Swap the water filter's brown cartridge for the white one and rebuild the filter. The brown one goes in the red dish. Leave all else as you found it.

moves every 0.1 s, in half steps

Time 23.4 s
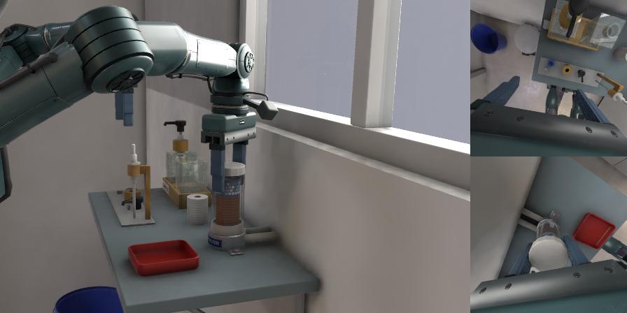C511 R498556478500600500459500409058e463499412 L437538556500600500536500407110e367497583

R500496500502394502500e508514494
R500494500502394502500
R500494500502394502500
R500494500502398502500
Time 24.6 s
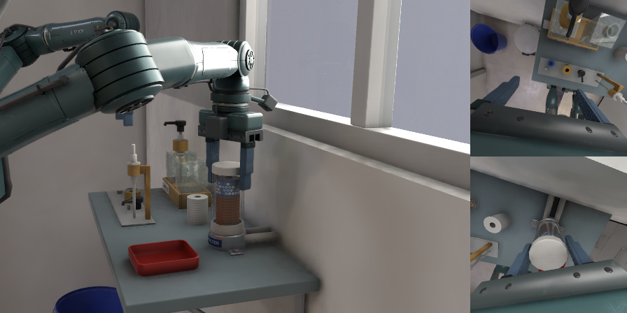C511 R499555478501600500576500435067e466505410 L437538556501600500536500407110e367497583

R498504500500546500500
R500502500500578500500e494486504
R500500500500600500500
R500500500500610500500
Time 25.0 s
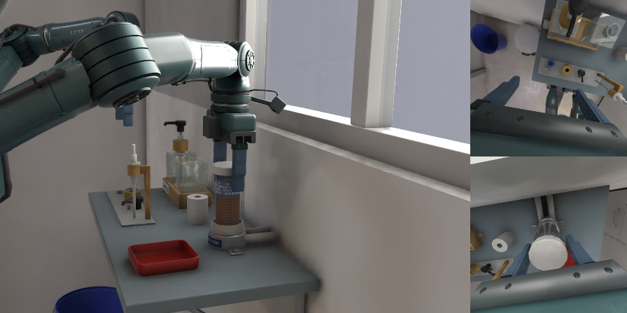C511 R498555478500600500533500405067e465503410 L437538556501600500536500407110e367497583

R498502500498612500500e488480506
R498500500498612500500
R498500500500612500500
R500500500500612500500e488480506
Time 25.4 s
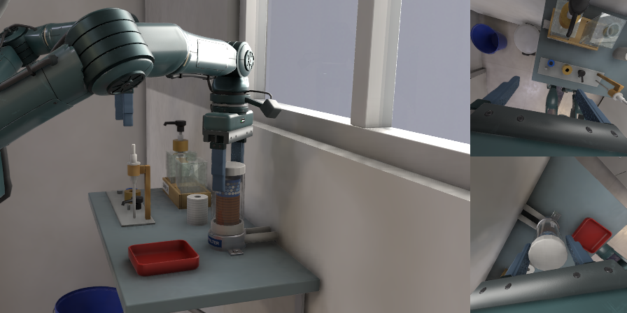C511 R498555478500600500452500412067e462499411 L437538556500600500536500407110e367497583

R500500500500612500500
R500500502500612498500
R500502500498612500500
R500500500498612500500e496496504
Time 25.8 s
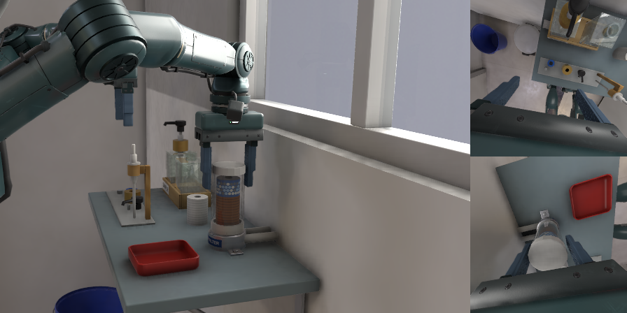C511 R498556478500600500403500476067e460495413 L437538556500600501536500407110e367497583

R500500500500612500500e502504498
R500500500500612500500
R500500500498612500500e500500500
R500500500498612498500
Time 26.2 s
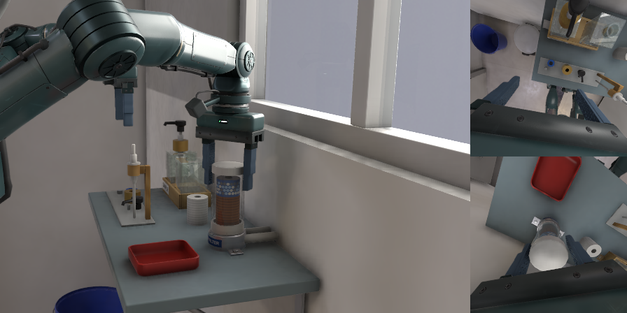C511 R498555478500600500417500555067e460495413 L437538556500600500536500407110e367497583

R502500500500612498500e502502498
R500500500500612500500e504506496
R500500500498612500500e502504500
R500500500498612500500e500500500
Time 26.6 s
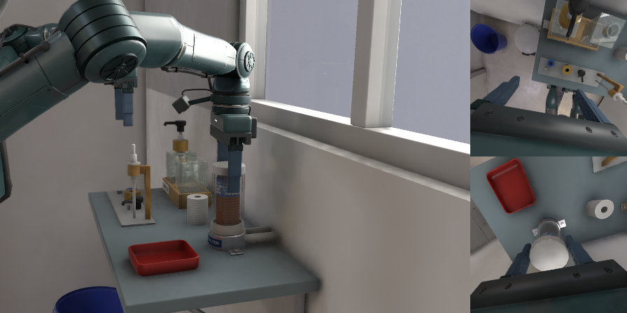C511 R498556478500600500485500599067e460495413 L437538556500600501536500407110e367497583

R500500500500612500500
R500500500500612500500e500500500
R500500500498612500500
R500500500498612500500e500502500
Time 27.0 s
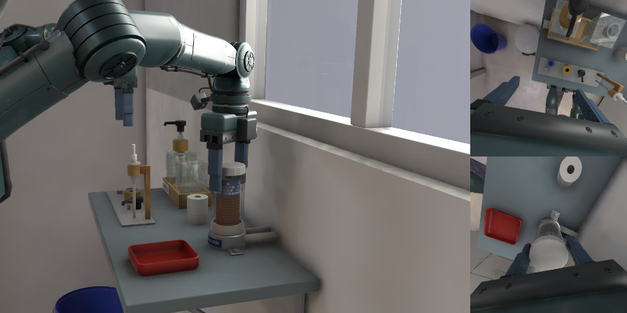C511 R498556478500600500562500578067e460495413 L437539556500600500536500407110e367497583

R500500500498612498500
R500502500500612500500
R498500500500610500500
R500498500500590500500
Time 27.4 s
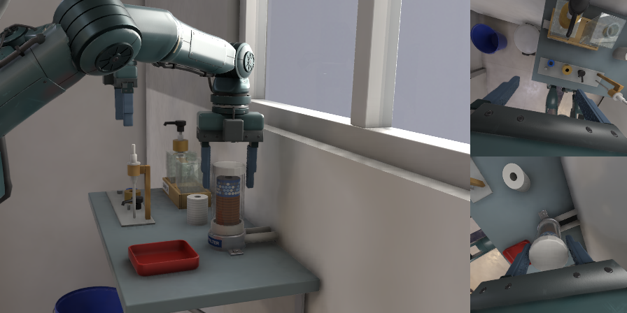C511 R498556478500600500600500507067e458493414 L437538556500600500536500407110e367497583

R500500500498566500480
R500500500500538500500
R500500500500514500500
R500500500500482500500
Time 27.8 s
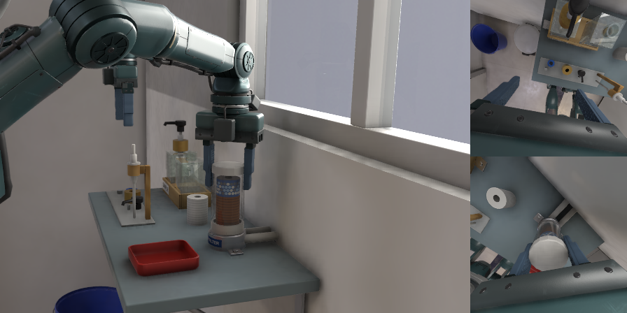C511 R498556478500600500597500475058e457491416 L437538556500600500536500407110e367497583

R500500500500454500500
R500498500500422500500
R500498500500400500500
R500498500502390502500
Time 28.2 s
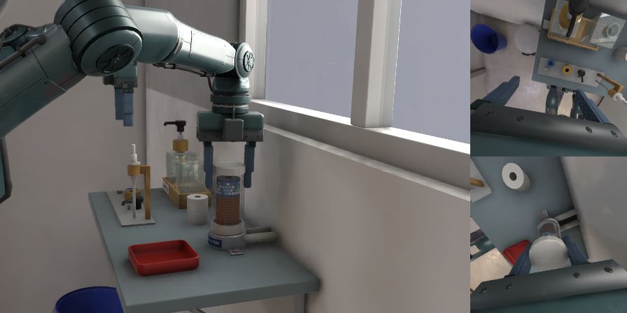C511 R498556478501600500596500527058e459494414 L437538556500600500536500407110e367497583

R500498500502388502500
R500498500502388502500
R500498500500388500500
R500498500500388500500
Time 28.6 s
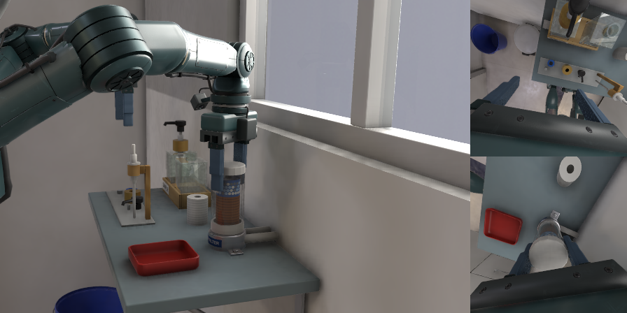C511 R498556478500600500545500589058e462499412 L437538556500600500536500407110e367497583

R500498500502388500500
R500498500502388502500
R500498500502388502500e508514496
R500498500502388500500
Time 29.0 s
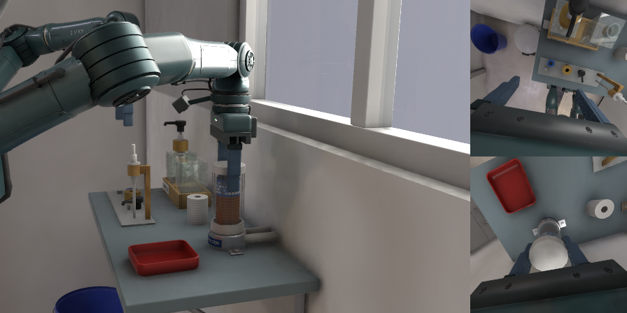C511 R498555478500600500465501594058e465503411 L437538556501600500536500407110e367497583

R500498500502388500500
R500498500502386502500
R500498500502386502500
R500498500502388502500
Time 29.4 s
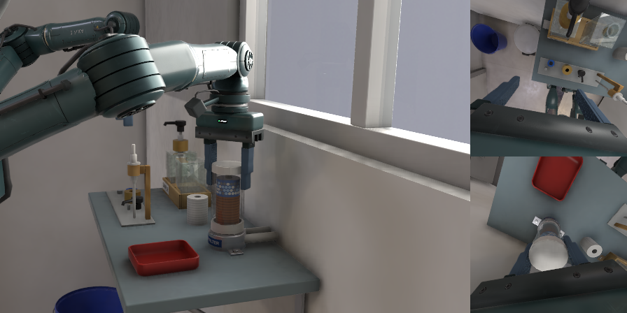C511 R498555478501600500407501536058e467507410 L437538556501600500536500407110e367497583

R500498500502388502500e504508498
R500498500502388504500
R500498500500388504500
R500498498500388504500
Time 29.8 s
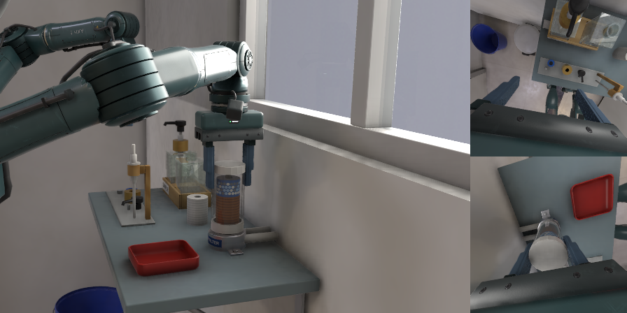C511 R498555478501600500410502456058e468509409 L437538556500600500536500407110e367497583

R500498498500388504500
R500498498498388502500
R500498498498388502500
R500498498498388502500e502506504
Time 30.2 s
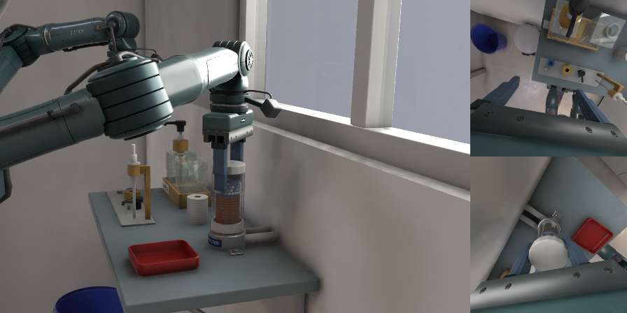C511 R498555478501600501472501404058e469513409 L437538556500600500536500407110e367497583

R500498498498388502500
R500496498498388500500
R500496498498392500500
R500496498498410500500
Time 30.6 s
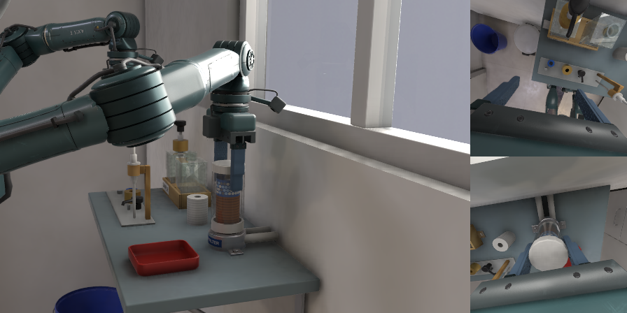C511 R498555478500600501551501414058e470515409 L437539556500600500536500407110e367497583

R502496498498434500500
R502498498498464500500
R502498498500486498500
hold
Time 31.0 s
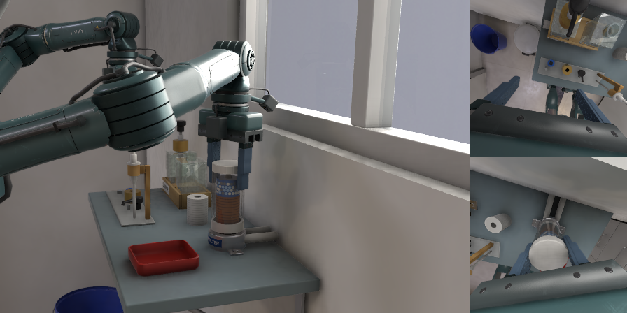C511 R498555478500600500575501434058e470516409 L437538556501600500536500407110e367497583

hold
R500500500500500500500
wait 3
R500498498500498500510
R500498498500500500509
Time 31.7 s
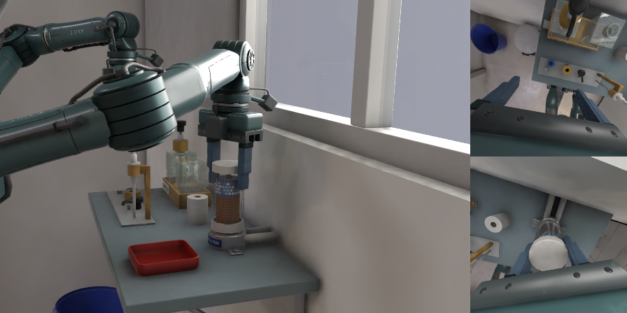C511 R498555478500600501576501435059e470516409 L437538556500600500536500407110e367497583

R500498498500522500500
R500498500498548500500
R500500500498578500500
R500500500500600498500
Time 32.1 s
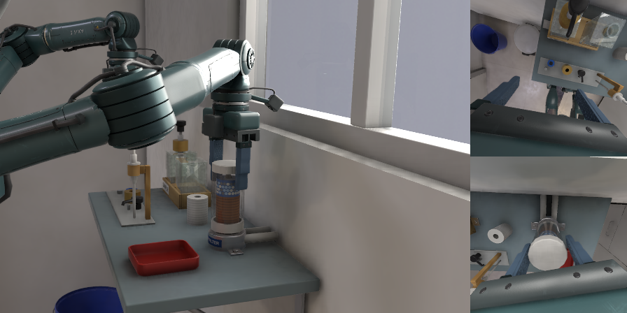C511 R498555478500600500551500414067e470515409 L437538556500600500536500407110e367497583

R500500500500610498500
R500500500500612500500e496486500
R500500502500612500500
R500500500500612500500
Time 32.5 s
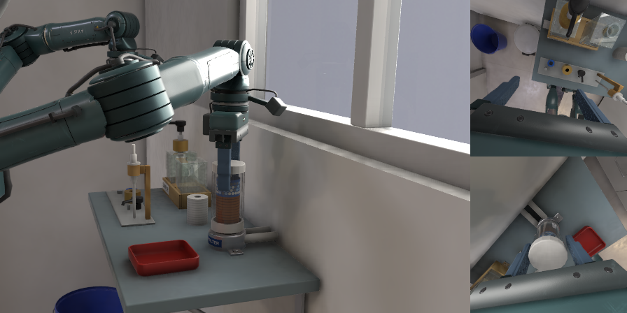C511 R498555478500600500471500404067e469513409 L437538556501600500536500407110e367497583

R500500500500612500500
R500500500500612500500e494484500
R500500500500612500500
R500500500500612500500
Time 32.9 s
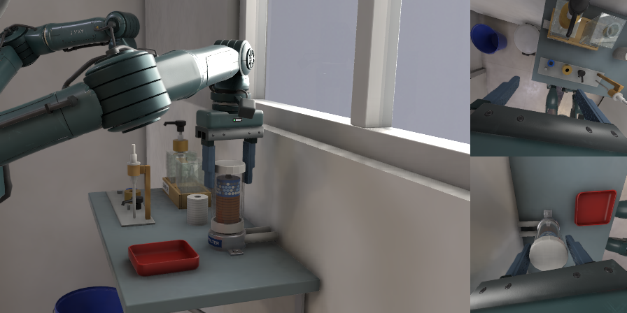C511 R498555478500600500410500456067e468510409 L437538556500600500536500407110e367497583

R500502500498612500500
R500500500498612500500
R500500500500612500500e492482500
R500500500500612498500
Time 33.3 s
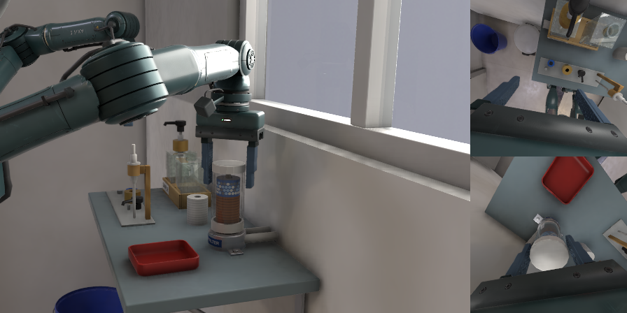C511 R498555478500600500407500537067e467508409 L437538556500600500536500407110e367497583

R498500500500612498500
R498500500500612500500
R500500500500612500500
R500500500498612500500e490480508
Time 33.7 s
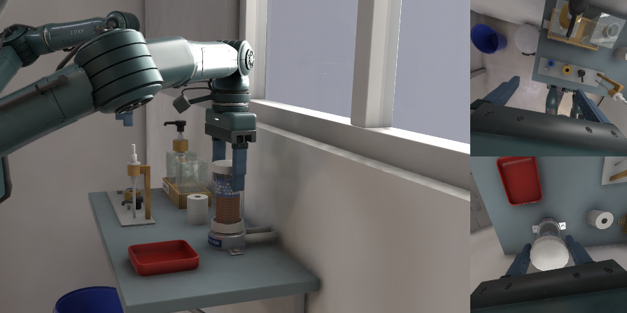C511 R498555478500600501465500594067e465504409 L437538556500600500536500407110e367497583

R500500500498612500500
R500498500500612500500
R500500500500612500500
R500500502500612500500
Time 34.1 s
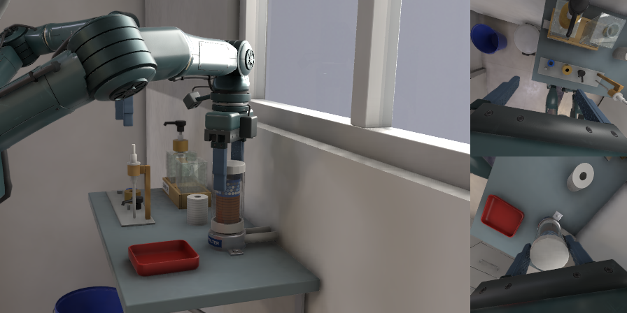C511 R498555478500600500545500589067e463501411 L437538556500600501536500407110e367497583

R500500502498612500500e486476510
R500500500498612500500
R500500498498612500500
R500502500500608500500
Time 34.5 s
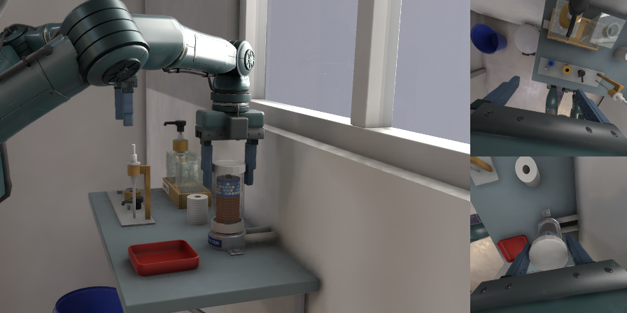C511 R498555478500600500596500527067e461496413 L437538556501600501536500407110e367497583

R500500500500590500500
R498500500500566500480
R500500500500538500500
R500500500
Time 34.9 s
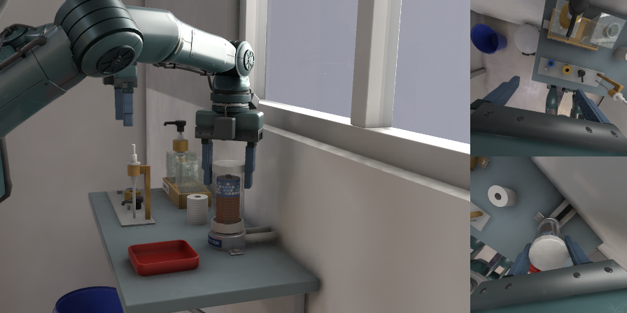C511 R498555478500600501597500476059e459494414 L437538556500600500536500407110e367497583

R500500500500482500500
R500500500500454500500
R500500500500422500500
R500500500500400500500
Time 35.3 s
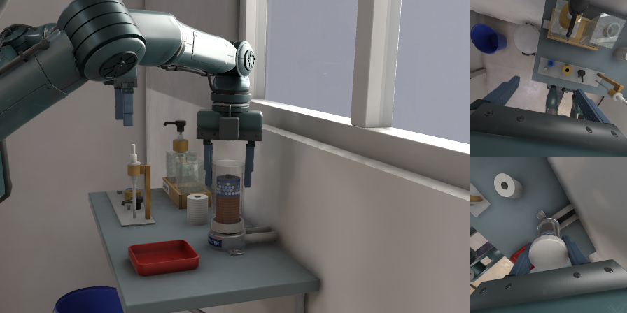C511 R498555478500600500600500507058e460495413 L437538556500600500536500407110e367497583

R500498500500390500500e510516494
R500498500502388500500
R498498500502388500500
R498498500502388500500
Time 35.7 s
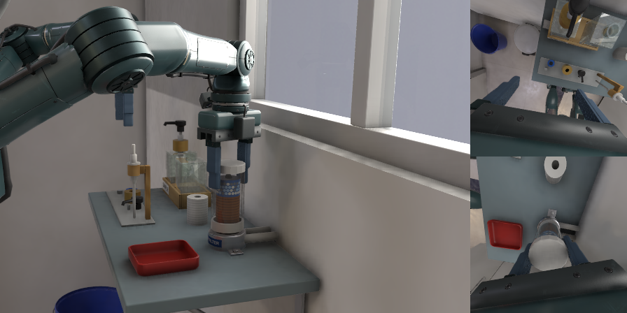C511 R499555478501600500563500578058e463499411 L437539556500600500536500407110e367497583

R498498500502388502500
R498498500502386502500e508516494
R498498500502386502500
R498498498502388502500
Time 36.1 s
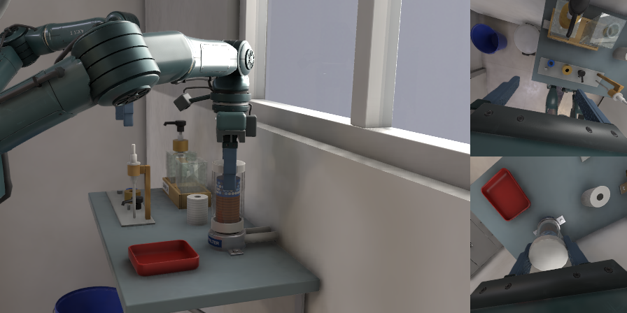C511 R499555478501600500484500599058e465503410 L437539556500600500536500407110e367497583

R498498498502388502500
R498498498502388502500
R498498498502388502500
R498498498500388502500e504510496
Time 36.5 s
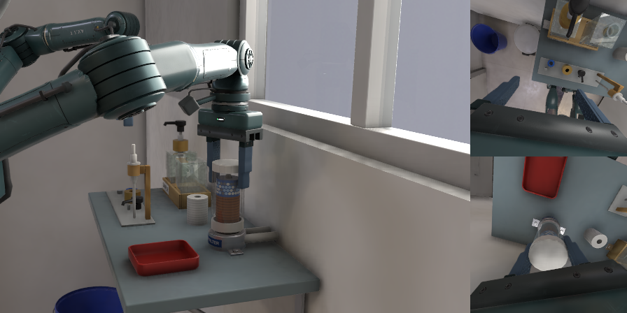C511 R498555478501600500417501555058e467507410 L437538556500600500536500407110e367497583

R498498498500388504500
R500498496500388504500
R500498496500388504500
R500498496500388504500
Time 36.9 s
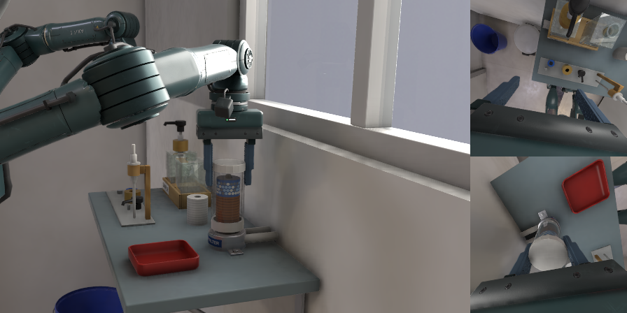C511 R498555478501600500403501476058e468510409 L437538556501600500536500407110e367497583

R500498496500388504500
R500498496500388504500e504508502
R500498496498388502500
R502498496498388502500
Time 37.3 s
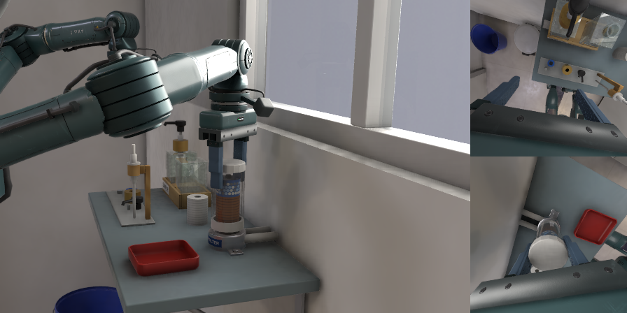C511 R498555478501600501453501412058e469512409 L437538556501600500536500407110e367497583

R502498496498388502500
R502498496498388502500
R502498498498388502500
R502498498498392500500e502504506
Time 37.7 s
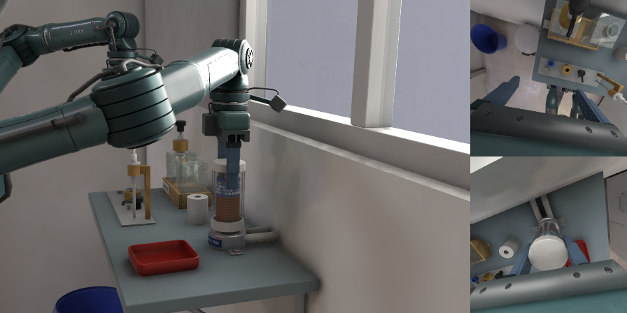C511 R498555478500600501533501406058e470516409 L437538556501600500536500407110e367497583

R502498498498410500500
R502498498498434500500
R502498498498464500500
hold
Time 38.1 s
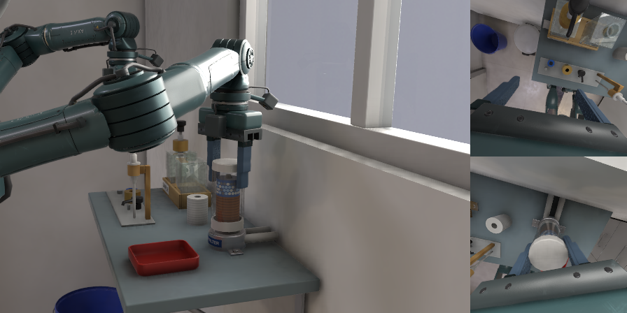C511 R498554478500600501575501433057e470517409 L437538556500600500536500407110e367497583

hold
R500500500500500500500
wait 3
R502498500500498500510
R502498498498500500509
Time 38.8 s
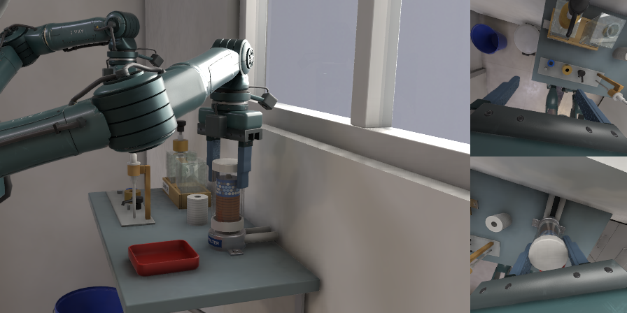C511 R498554478500600501576500435060e470517409 L437538556501600500536500407110e367497583

R502498500498520500500
R500500500500548500500
R500500500500578500500
R500500500500600500500
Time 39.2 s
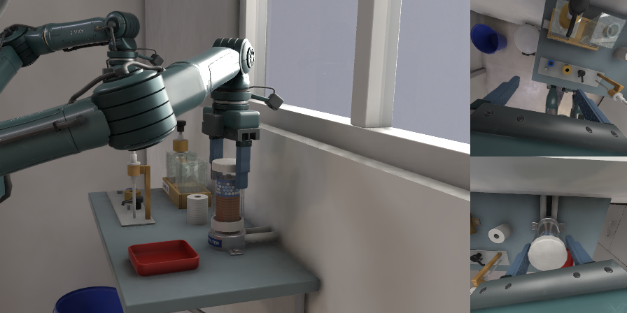C511 R498554478500600500551500414066e470516409 L437538556500600501536500407110e367497583

R500500500500610500500
R500500500500612500500
R500500500498612500500e494484500
R500500500498612500500
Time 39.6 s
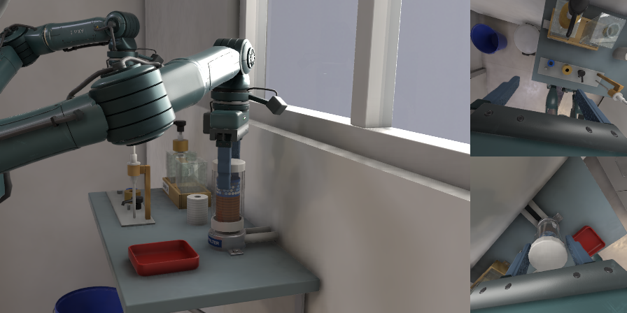C511 R498554478500600500472500404066e469514409 L437538556500600501536500407110e367497583

R500500500500612498500
R500500500500612498500
R500500500500612500500
R500500500500612500500e494484500
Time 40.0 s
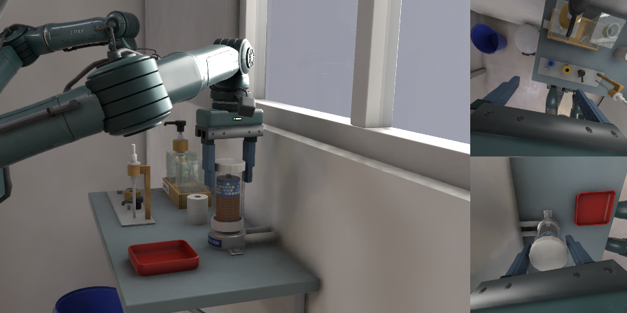C511 R498554478500600500410500456066e469511409 L437538556500600500536500407110e367497583

R500500500500612500500
R498500500500612500500
R500500500500612500500
R500500500498612500500
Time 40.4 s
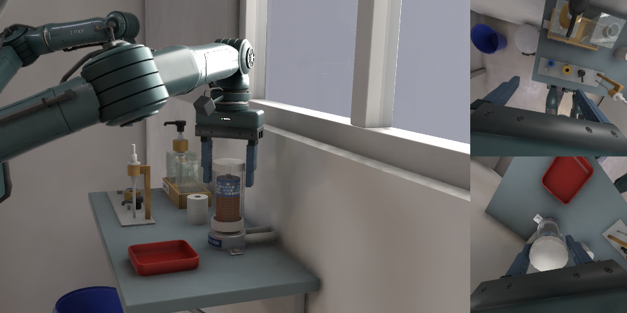C511 R498554478500600501407500537066e467508409 L437538556500600500536500407110e367497583

R500500500498612500500e490480504
R500500500500612500500
R500498500500612498500
R500500500498612500500
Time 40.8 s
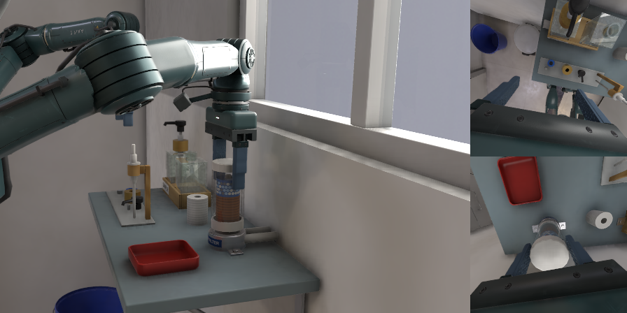C511 R498554478500600500465500593066e466505410 L437538556500600500536500407110e367497583

R498502502498612500500
R500500500500612500500
R500500500500612500500e488476504
R500500500500612500500
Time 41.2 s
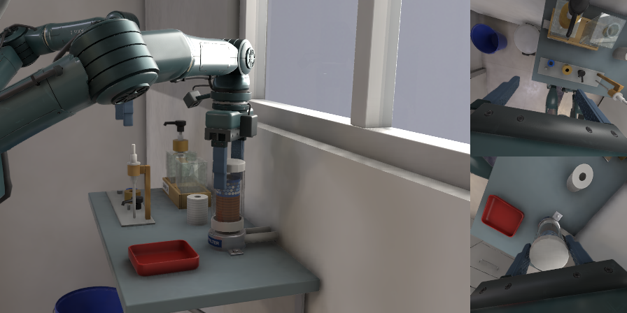C511 R498554478500600500545500589066e464501411 L437538556501600501536500407110e367497583

R500500500498612500500
R500500500498612500500
R500500500498612500500
R498500500500608500500
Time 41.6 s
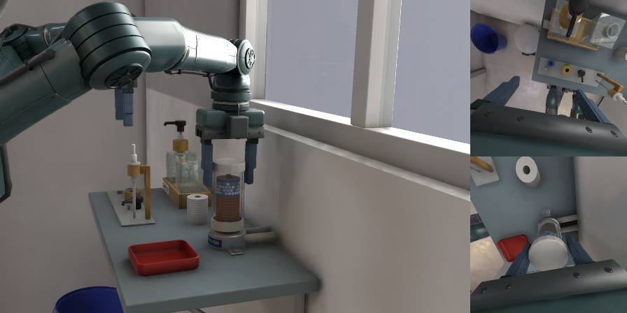C511 R498554478500600500596500527066e461497412 L437538556500600500536500407110e367497583

R500500500500590500500
R500500500498566500480
R500500500498540500500
hold
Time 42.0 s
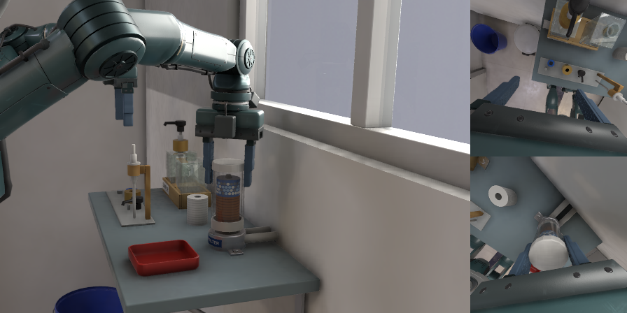C511 R498554478500600500597500476058e460495413 L437538556500600500536500407110e367497583

R500500500500482500500
R500500500502452500500
R500500500502422500500
R500498500502400500500e508514494
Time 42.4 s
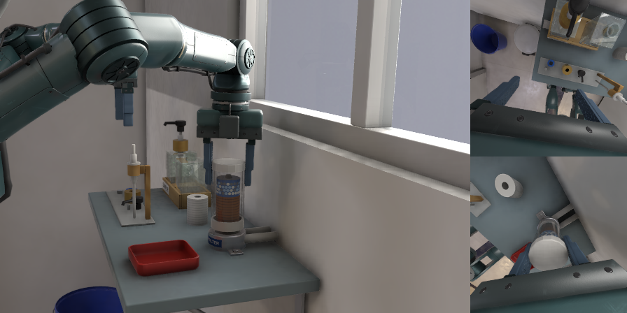C511 R498554478500600500600500507058e461496412 L437538556500600500536500407110e367497583

R500498500502390500500
R500498500502388500500
R500498500502388500500
R498498500502388502500
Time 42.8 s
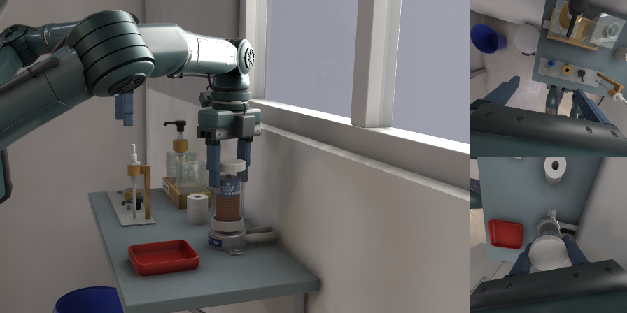C511 R498554478501600500563500578058e463500411 L437538556500600500536500407110e367497583

R498498500502386502500
R498498500502386502500
R498498500502388502500e506512496
R498498498502388502500
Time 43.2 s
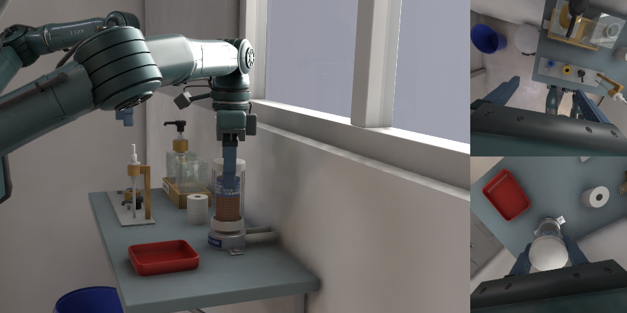C511 R498554478500600500485500599058e465504410 L437538556500600500536500407110e367497583

R498498498502388502500
R498498498502388502500
R498496498502388502500
R500496498502388502500
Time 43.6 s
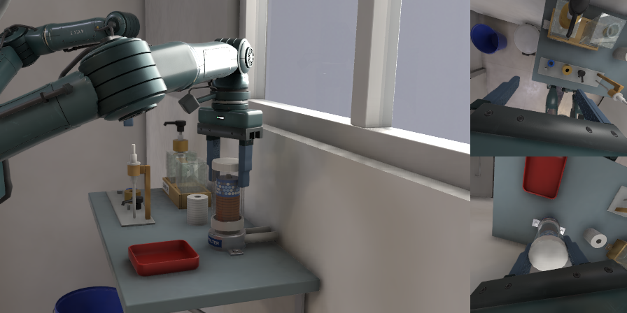C511 R498554478501600500417501555058e467508410 L437539556500600500536500407110e367497583

R500496498502388502500e506510498
R500496498502388502500
R500496498500388504500
R500496498500388504500
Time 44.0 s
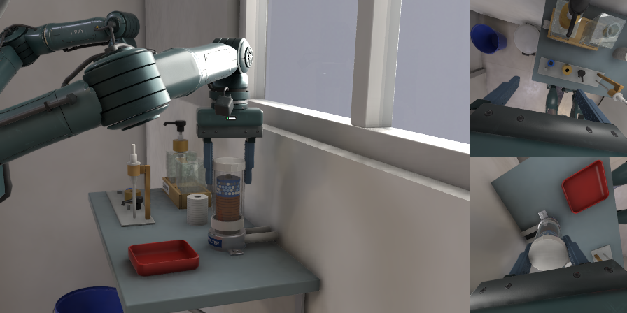C511 R498554478501600500403501476058e468510409 L437538556501600500536500407110e367497583

R500496496500388504500
R500496496500388502500
R500496496500388502500e502506500
R502496498498388502500
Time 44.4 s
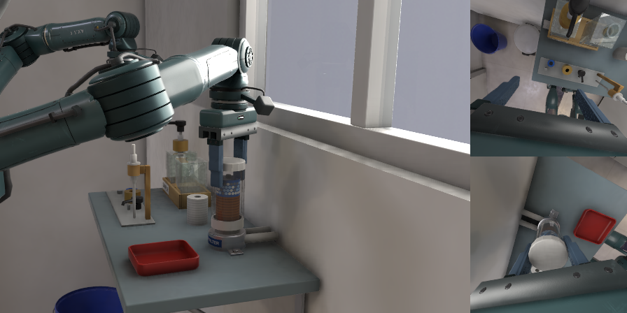C511 R498554478501600501453501412058e469513409 L437539556500600500536500407110e367497583

R502496498498388502500
R502496498498388502500
R502496498498388500500
R502496498500392500500
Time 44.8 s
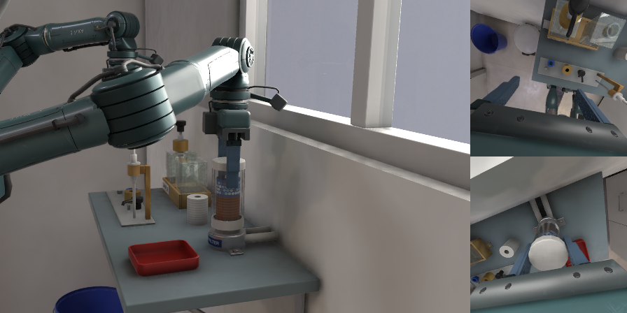C511 R498554478500600501533501406058e470516409 L437538556500600500536500407110e367497583

R502496498500410500500
R500498498498434500500
R500498500498464498500e498494502
hold
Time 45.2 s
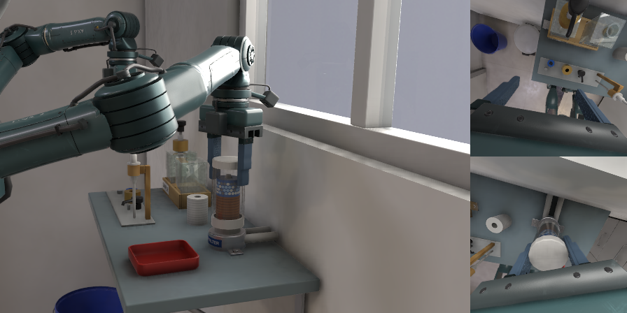C511 R498553478500600500574500433058e470516410 L437538556500600500536500407110e367497583

R500500500500498500500
hold
R500500500
R500496500
